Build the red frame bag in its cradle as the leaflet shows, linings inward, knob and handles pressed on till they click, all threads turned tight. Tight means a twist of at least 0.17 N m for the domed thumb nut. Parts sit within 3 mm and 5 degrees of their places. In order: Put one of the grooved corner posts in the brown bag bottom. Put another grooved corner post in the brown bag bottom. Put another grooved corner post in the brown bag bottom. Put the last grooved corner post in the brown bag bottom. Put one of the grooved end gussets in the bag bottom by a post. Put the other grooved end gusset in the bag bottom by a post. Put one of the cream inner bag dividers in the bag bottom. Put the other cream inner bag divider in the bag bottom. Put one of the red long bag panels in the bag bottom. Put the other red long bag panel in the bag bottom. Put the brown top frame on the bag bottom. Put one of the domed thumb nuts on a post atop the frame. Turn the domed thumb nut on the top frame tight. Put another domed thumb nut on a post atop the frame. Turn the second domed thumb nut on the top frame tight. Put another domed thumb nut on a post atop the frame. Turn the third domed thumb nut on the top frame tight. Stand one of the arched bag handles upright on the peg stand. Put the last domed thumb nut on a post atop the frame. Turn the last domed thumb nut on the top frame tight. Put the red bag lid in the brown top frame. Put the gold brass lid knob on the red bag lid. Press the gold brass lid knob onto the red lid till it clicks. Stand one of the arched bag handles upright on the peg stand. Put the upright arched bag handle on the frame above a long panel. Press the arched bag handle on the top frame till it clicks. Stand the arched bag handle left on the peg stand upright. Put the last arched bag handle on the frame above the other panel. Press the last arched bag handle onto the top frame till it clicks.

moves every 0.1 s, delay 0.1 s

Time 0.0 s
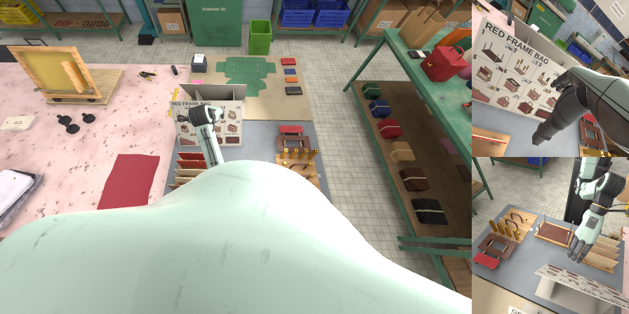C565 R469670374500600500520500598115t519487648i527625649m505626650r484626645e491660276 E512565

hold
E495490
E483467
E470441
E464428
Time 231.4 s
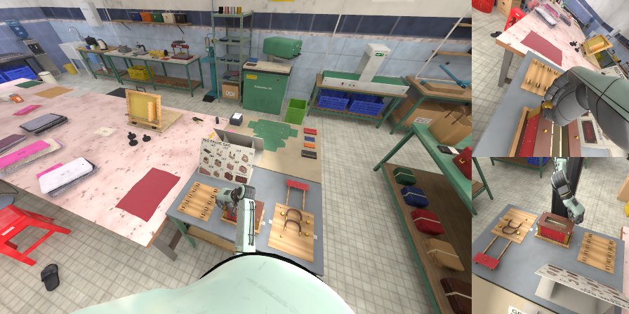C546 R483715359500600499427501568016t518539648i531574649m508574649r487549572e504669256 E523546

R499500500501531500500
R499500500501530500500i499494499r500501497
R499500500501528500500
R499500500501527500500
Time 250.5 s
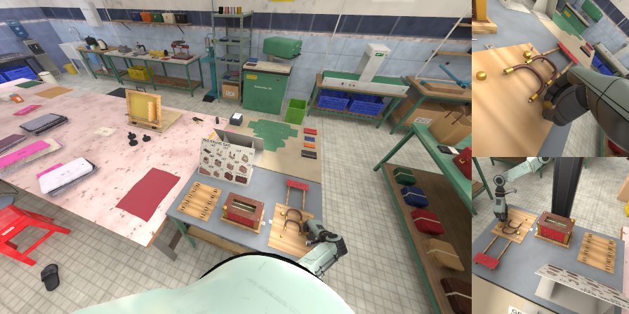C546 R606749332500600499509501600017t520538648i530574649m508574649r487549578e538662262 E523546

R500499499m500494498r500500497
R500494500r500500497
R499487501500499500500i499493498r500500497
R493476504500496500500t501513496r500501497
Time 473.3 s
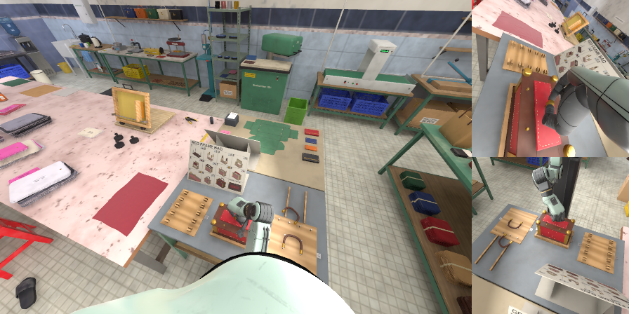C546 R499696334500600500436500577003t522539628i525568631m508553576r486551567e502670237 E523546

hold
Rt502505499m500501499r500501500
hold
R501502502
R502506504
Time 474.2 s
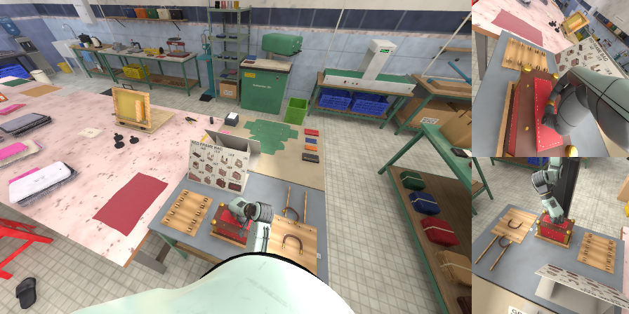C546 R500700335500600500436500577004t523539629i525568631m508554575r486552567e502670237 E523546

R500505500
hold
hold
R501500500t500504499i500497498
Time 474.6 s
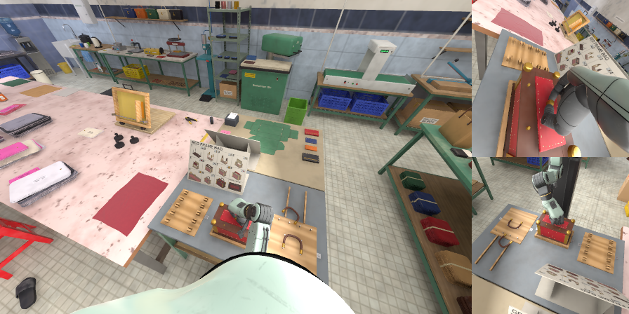C546 R500701335500600500436500577003t524539629i525568630m508554575r486552567e502670237 E523546

R500498500t500501500i500499500
R500498500t500499500i500501500
R501498500
R501496500t500499499
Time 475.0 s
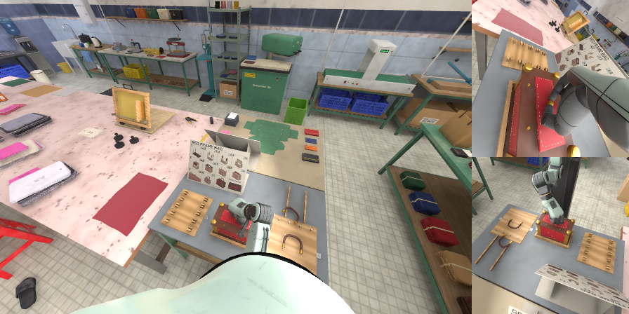C546 R500700335500600500436500577006t524537629i525570631m508554575r486552567e502670237 E523546

R501494500t500499500i500501500
R500492500t500495501i500504500
R500492500t499495501i499508500m500499506r500498505
R500495500t499497500i499506500m500499507r500499506
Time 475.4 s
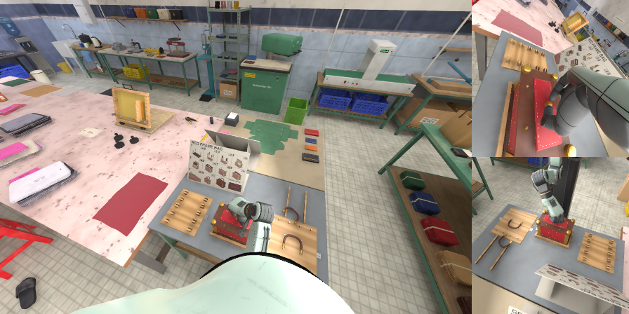C546 R500697335500600500436500577011t523533630i524573631m508554576r486551568e502670238 E523546

Rt499501499m500500507r500499506
Rt500503499m500500507r500499507
Rt500503500m500500506
Rt500502500i500498500m500499506r500498505
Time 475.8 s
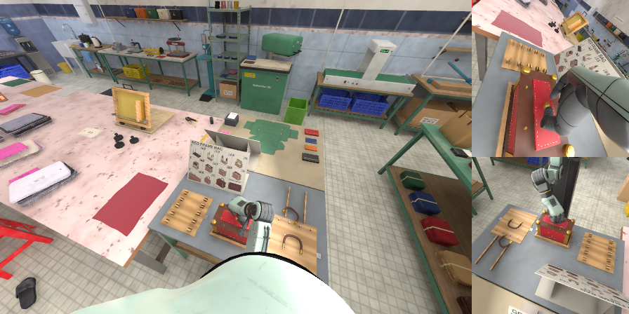C546 R500697335500600500436500577011t523535629i524577631m508553586r487549577e502670238 E523546

Rt500504500i501495500r500499503
R500499500t500504500
Ri501495500
R500500500t500502500i500495500
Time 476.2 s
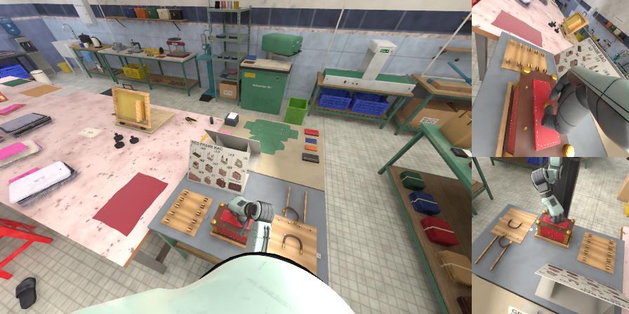C546 R500697335500600500436500577004t523539629i525572631m508552589r487548580e502670238 E523546

R500502500t500502500i500495500
Ri500495500
R500502500t500504500i501495500
R500503500t500504500i501495500
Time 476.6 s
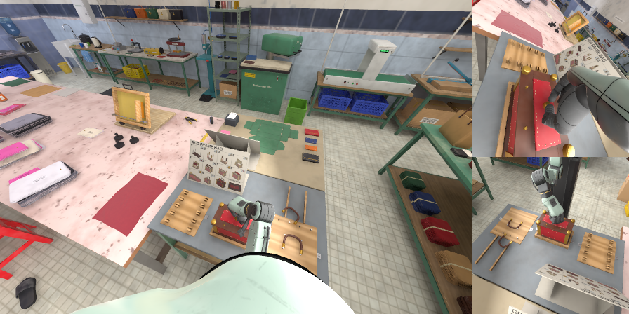C546 R500697335500600500436500577000t523541629i525566631m508552589r487548580e502670238 E523546

R500504500t499505500
R500507499t500505500
R500510499
R500512499t500505499
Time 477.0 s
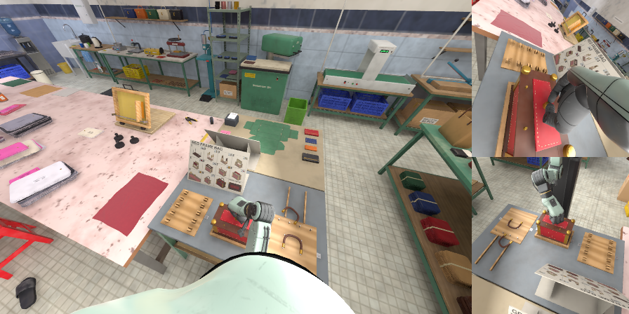C546 R500698336500600501436499577000t522543629i525565631m508552589r487548580e502670238 E523546

R500514499
R500516500
R500516500499500499500
Rt501504501
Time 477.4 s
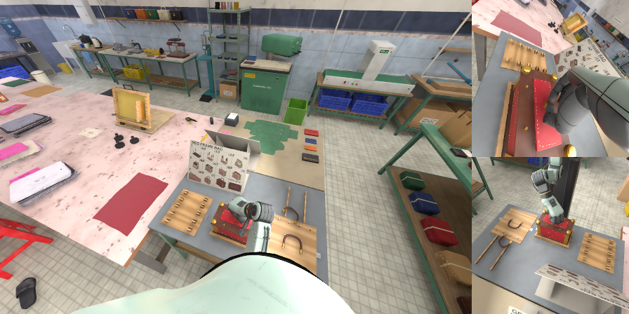C546 R500698336500600501436499577000t522542628i525565630m508553589r487548580e502670239 E523546

hold
Rt500499501i499499501
R500516499t501507498i501494497m500500498r500500498
Rt502514494i502487493m500499496r500500496
R501514499t503518493i503485492m500500497
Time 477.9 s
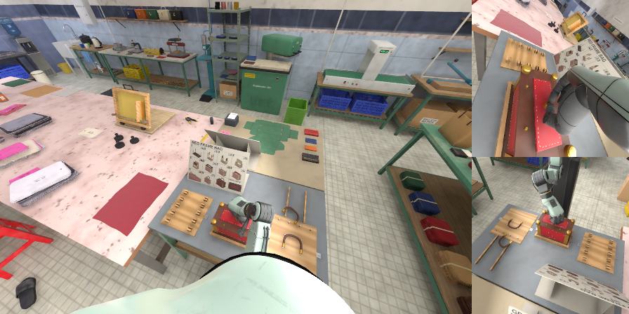C546 R500699336500600501436499577000t522542626i525565629m508553589r487549579e502670238 E523546

R500509499t502512496i501491496r500500499
R500502499t501496503i498507503m500500502r500500502
R500499500t500488504i497517505m500500503r500500503
R500498500i497518505m500500503r500500503
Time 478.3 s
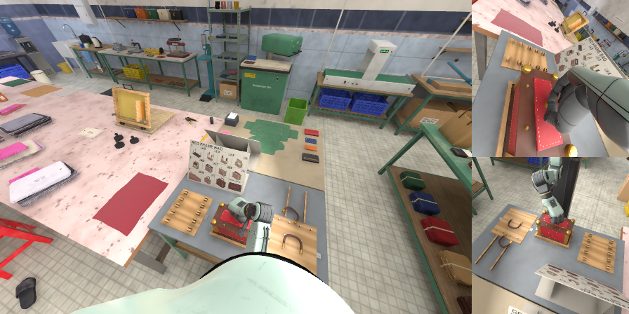C546 R500699335500600500436500577000t522546625i526563627m508552587r487548578e502670237 E523546

Rt500487504
Rt500494501i499505500
R500502500t500498500
R500505500
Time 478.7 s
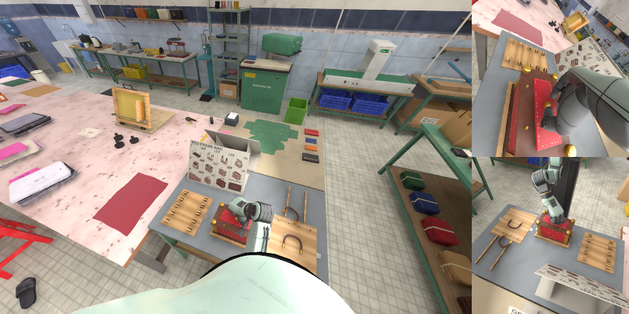C546 R500698335501600500436500577014t522533629i523579631m508552589r487548580e502670237 E523546

R500506500t500501500
R500506500
R500505500
R500505500
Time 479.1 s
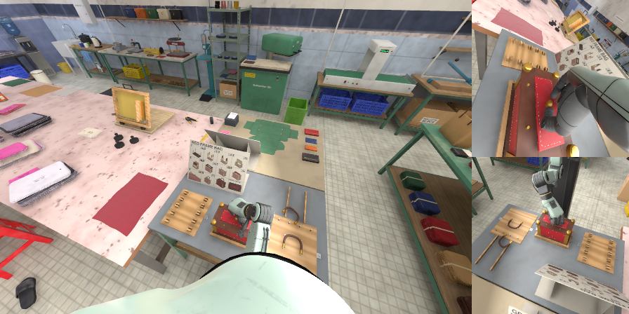C546 R500701335501600500436500577013t522533629i523579630m508552589r487548580e502670236 E523546

hold
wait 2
Rt500503500i500497500
Rt500504500i500496500
Ri500496500
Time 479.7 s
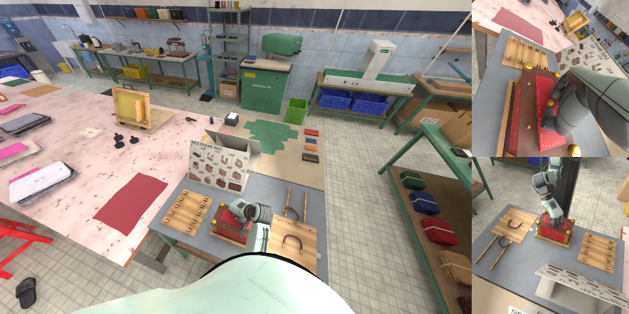C546 R500701335501600500436500577010t522536628i523577630m508552589r487548580e502670236 E523546

Rt500503501i500496501
Ri500496501
Ri500496501
Rt500497500i500495500
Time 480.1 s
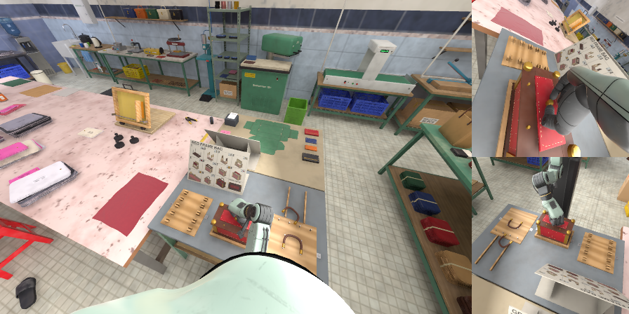C546 R500701335501600500436500577005t522538629i524572631m508552589r487548580e502670236 E523546

Ri500495500
Ri500495500
Rt501500500i500500499
Rt500503499i500499499m500500499r500500499
Rt501506498i501497498m500500496r500500496
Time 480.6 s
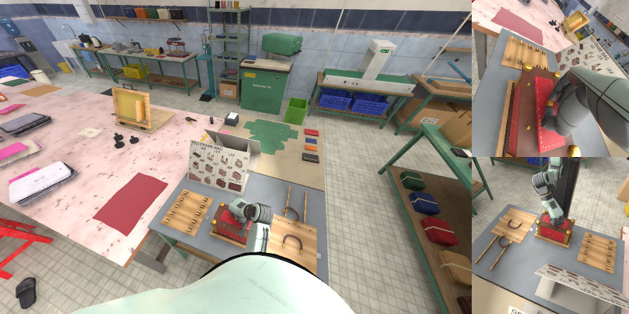C546 R500701335501600500436500577006t522536628i524569630m508552589r487548580e502670236 E523546

hold
R500500500t501505499i501495498m500500496r500500496
R500499500t500505499m500500496r500500497
R500498500i500494498m500500496r500500497
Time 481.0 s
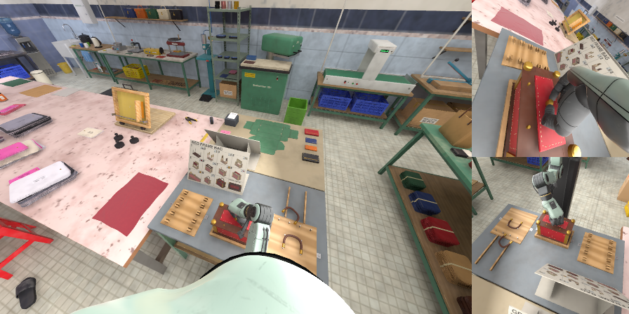C546 R500701335501600500436500577003t523538628i525568630m508552585r487549575e502670236 E523546

R500498500i501494498m500500496r500500497
R500498500t501506498m500500496r500501497
hold
R500499500m500500497r500501497
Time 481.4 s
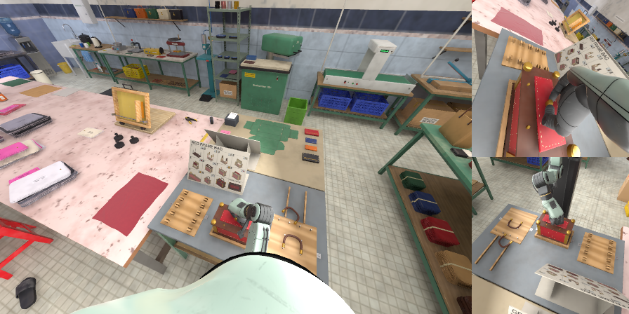C546 R500701335501600500436500577003t522538628i525568630m508553580r487549572e502670236 E523546

hold
Rm500501497r500501497
hold
hold
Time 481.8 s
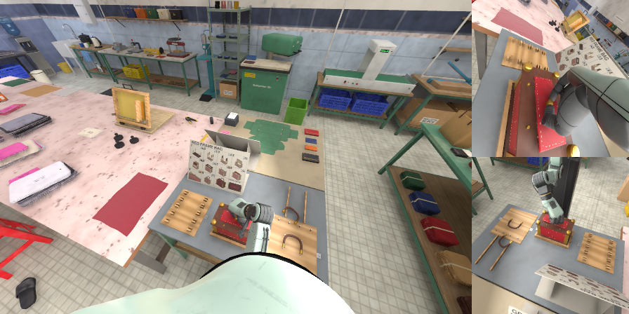C546 R500701335501600500436500577003t522538628i525568631m508553577r486550568e502670236 E523546

R500499500r500501499
R499498500
R499498501
R499498501
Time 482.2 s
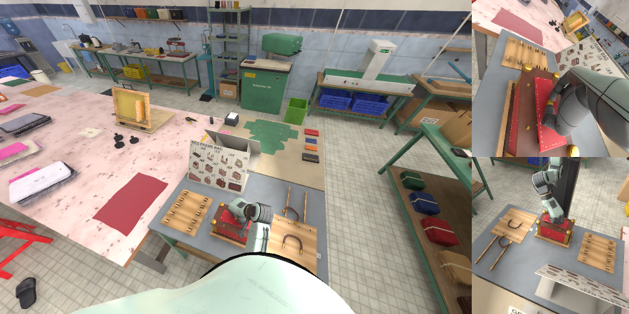C546 R500700335501600500436500577003t522538628i525568631m508554576r486551567e502670237 E523546

hold
R499499500
hold
hold
R500501500500501500500
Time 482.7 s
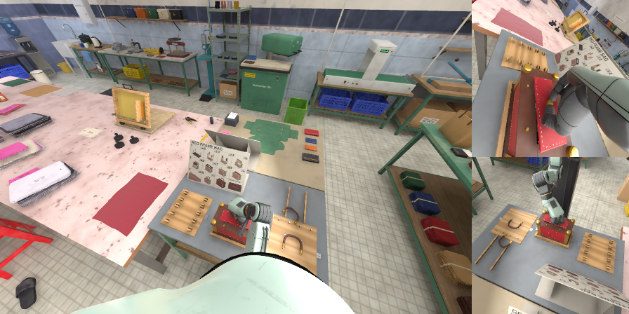C546 R500700335501600500436500577003t522538628i525568631m508554576r486551567e502670237 E523546

R499502500
R499502500500501500500
R499503500
R500503500
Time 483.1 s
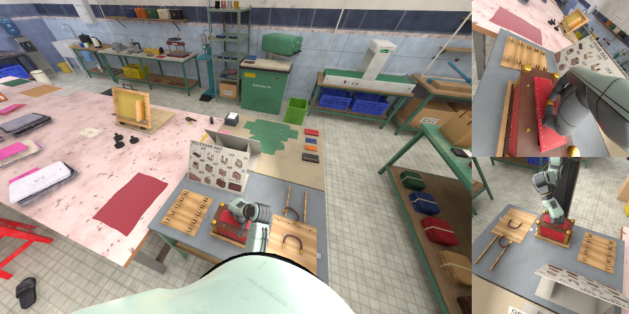C546 R499701336501600500437500578003t522538628i525568631m508554576r486551567e502670236 E523546

R500503500
R500502500
R500501500
hold
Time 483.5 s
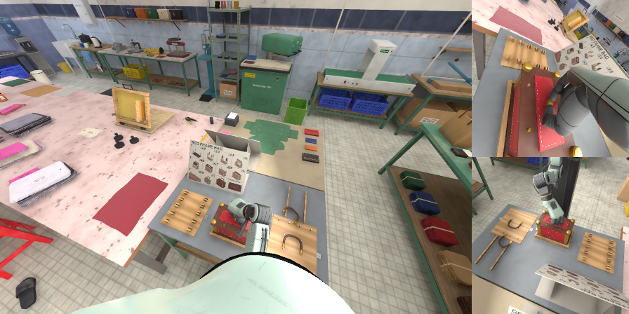C546 R500702336501600500437500578003t522538628i525568630m508554576r486551567e502670236 E523546

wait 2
R500501500t500503499i500497499
Rt500499500i500499500
Ri500501500
R500500500
Rt500499500i500502500
R500499500
R500498500t500494501i499506500m500500501r500500501
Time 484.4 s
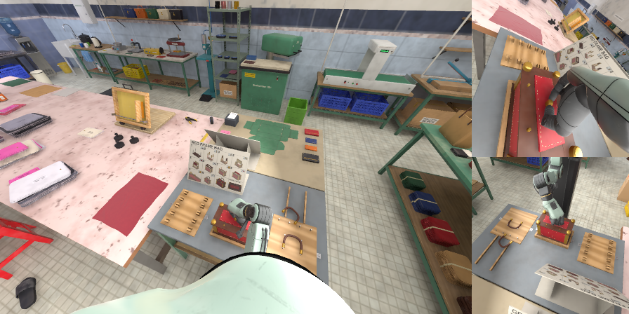C546 R500702336501600500437500578006t522536629i525569630m508554576r486551567e502670236 E523546

R500498500t500495500i499509500m500499506r500498506
Rt500497500i499507500m500499507r500497508
Rt500501499m500500507r500497508
Rt500503500m500500507r500499506
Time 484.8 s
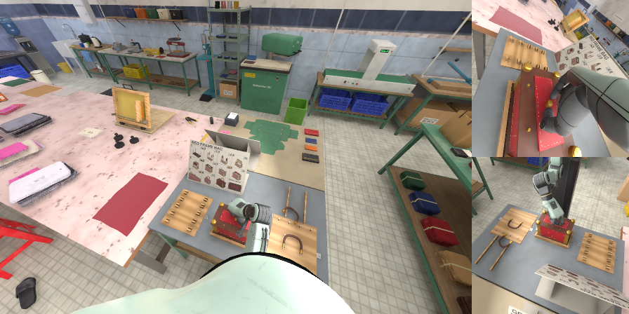C546 R500701336501600500437500578014t522532629i524578631m508552582r487549574e502670236 E523546

Rt500503500m500500507r500500504
R500498500r500500503
R500492500r500500502
R500486500
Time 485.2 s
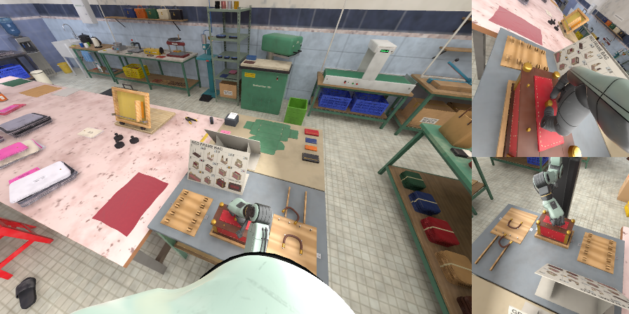C546 R500701335501600500437500578011t522535629i524578631m508552589r487548579e502670236 E523546

R500483500
R500484500
R500490500
hold
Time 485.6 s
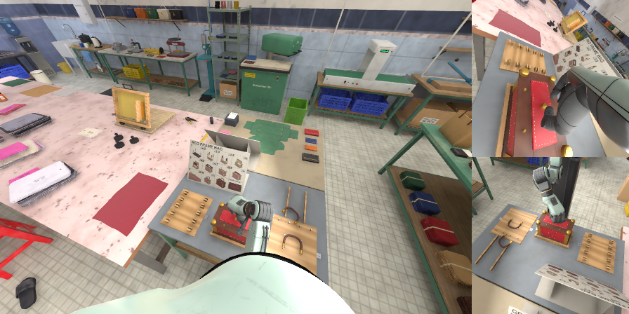C546 R500694336501600501437500578011t522535629i524578631m508552589r487548580e502670239 E523546

hold
hold
B496500500
B485500500
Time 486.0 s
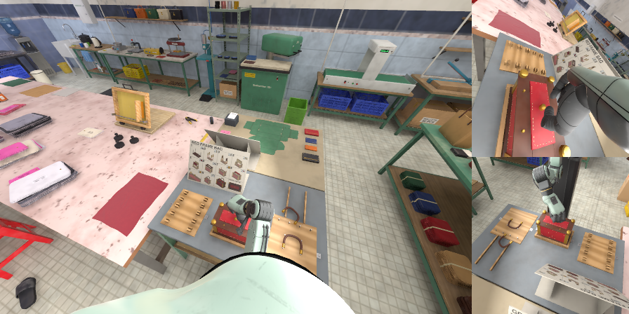C546 R499694335501600500437500578011t522535629i524578631m508552589r487548580e502670238 E523546

B472500500
B466500500
B469500500
B481500500
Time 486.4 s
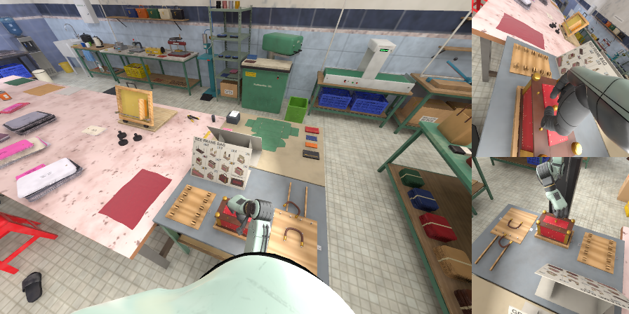C546 R500693336501600500437500578011t522535629i524578631m508552589r487548580e503670241 E523546

hold
hold
hold
hold
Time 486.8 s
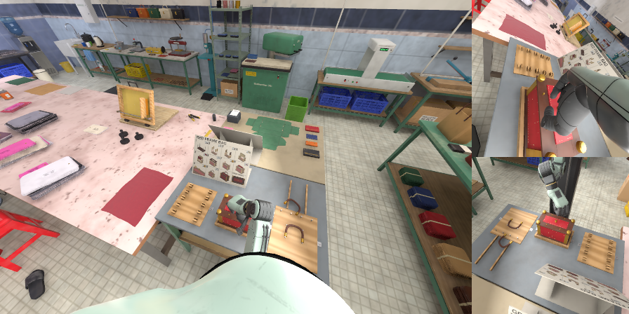C546 R499694335501600500437500578011t522535629i524578631m508552589r487548580e502670237 E523546

hold
hold
hold
hold
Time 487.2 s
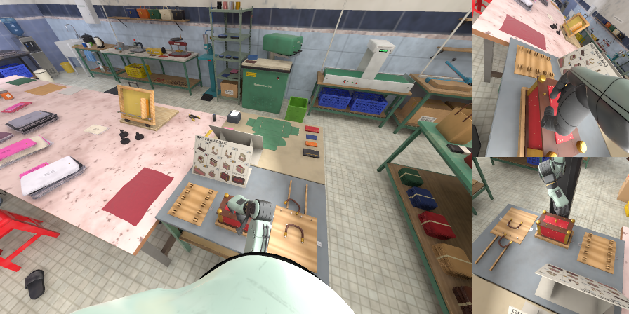C546 R500694336501600500437500578011t522535629i524578631m508552589r487548580e502670239 E523546

hold
R499499499
R506499499500502500500t500499500i499501500
R517500500500506500500
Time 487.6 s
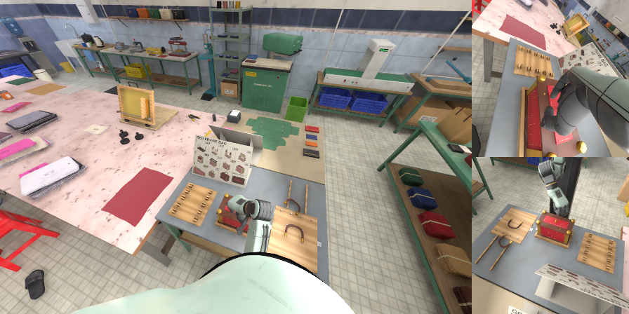C546 R501693336501600500438500578011t522535629i523578631m508552589r487548580e503670239 E523546

R531501502500511500500i500501500
R543501502500515500500t500499500
R551501501500517500500
R555503501500519499500
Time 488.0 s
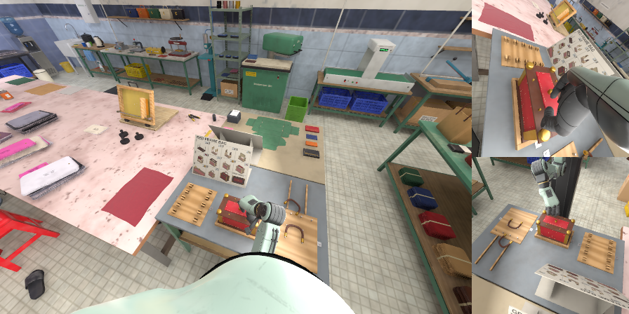C546 R518694336500600500455500589013t522534629i523579631m508553589r487548580e502670240 E523546

R557506502500520499500
R557508502500520499500
R556512502499520499500
R555515502499519499500
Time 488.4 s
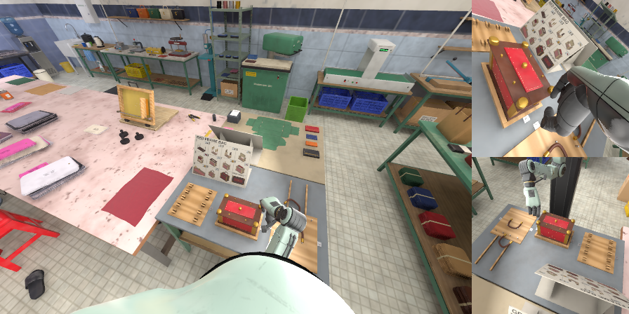C546 R543698336499600500484500599013t522534629i523579631m508553589r487548580e504670243 E523546

R554518502500518498500
R553522502500518498500
R551526502500518499500
R550528501500518499500
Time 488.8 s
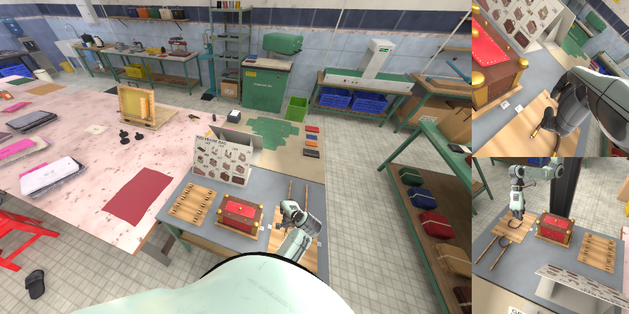C546 R566707337499600500511501599013t522534629i523579631m508553589r487548580e509670248 E523546

R547530501500517498500
R543532501500515498500
R532532501501511498500
R517529501501507498500
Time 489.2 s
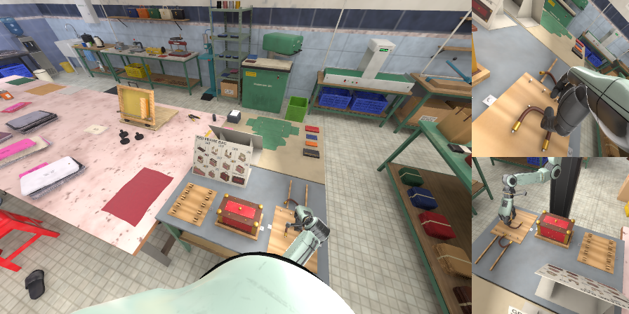C546 R584721337499600500533501595013t522534629i523579631m508553589r487548580e514669251 E523546

R507523501
R502516501
R500510500
hold
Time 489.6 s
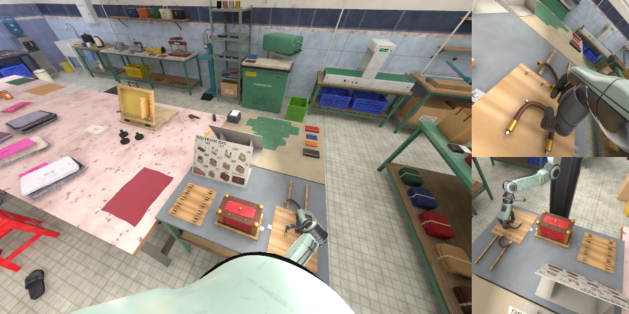C546 R586729337500600500535500594013t522534629i523579631m508553589r487548580e515669252 E523546

hold
hold
hold
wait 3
R500506501
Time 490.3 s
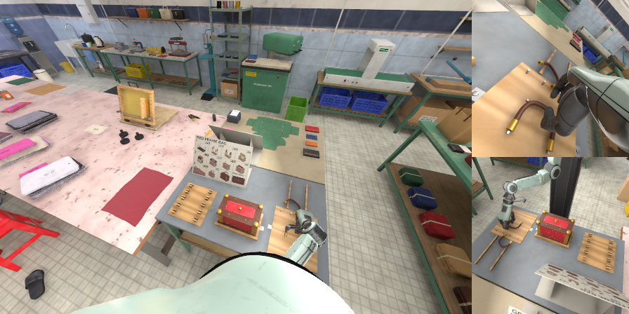C546 R586729337500600500535500594013t522534629i523579631m508553589r487548580e514669251 E523546

R500512501499499500500
R499513501
R500510501
R500509500
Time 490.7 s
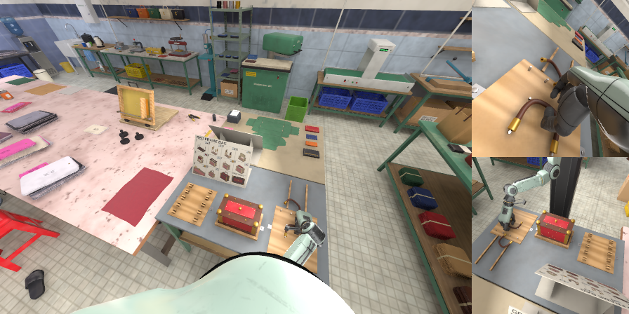C546 R586734338500600499534501594013t522534629i523579631m508553589r487548580e515669252 E523546

R500508499
R499506499
R499503500
hold
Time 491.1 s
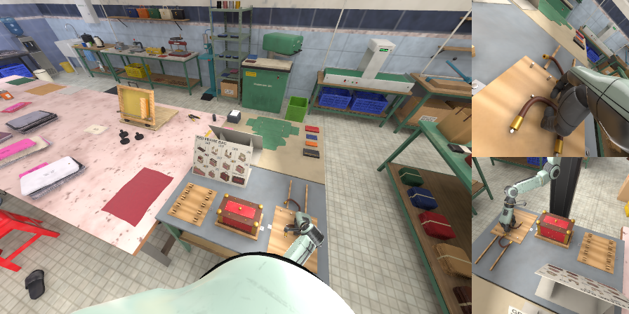C546 R586737338500600499534501594013t522534629i523579631m508553589r487548580e515669252 E523546

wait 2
Rt500504500i500496500
Rt500505500i500495500
Ri500495500
Ri500495500
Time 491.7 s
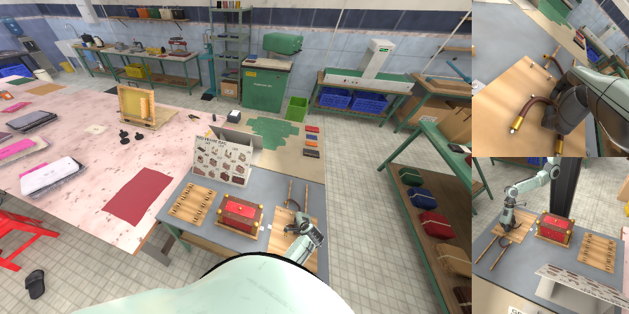C546 R586737338500600499534501594007t522538629i524575631m508553589r487548580e515669252 E523546

Rt500501500i500495500
Rt500501500i500495500
Rt500502500i500495500
Rt500504500i500495500
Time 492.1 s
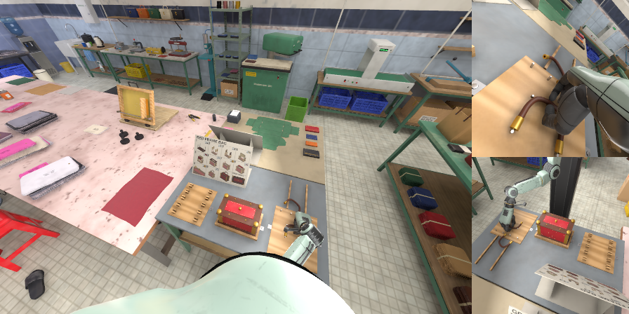C546 R586737338500600499534501594002t522539629i524569631m508553589r487548580e515669252 E523546

Rt500504500i501495500
Rt500500499i500499499
Rt501502498i501497498m500500499r500500499
Rt501504497i501496497m500499496r500500496
hold
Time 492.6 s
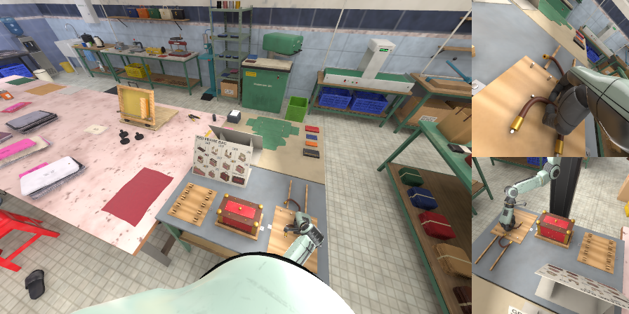C546 R586737338500600499534501594000t522541628i525567631m508552588r487548578e515669252 E523546

Ri500495498m500500496r500500496
Rt500504499m500500496r500500497
R500500500i501495498m500500496r500500497
Rm500500496r500501497
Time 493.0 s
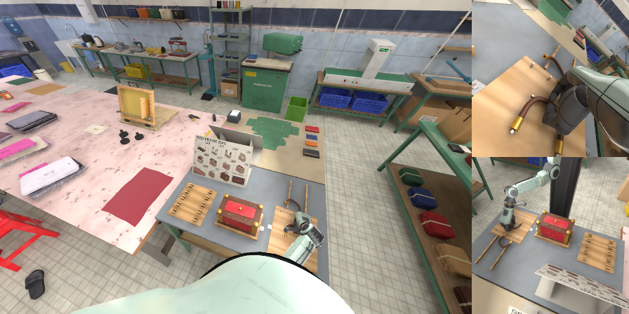C546 R586737338500600499534501594000t522541628i525566631m508552583r487548574e515669252 E523546

R500498500m500500496r500501497
R500495500
R500493500m500500496r500501497
R500492500
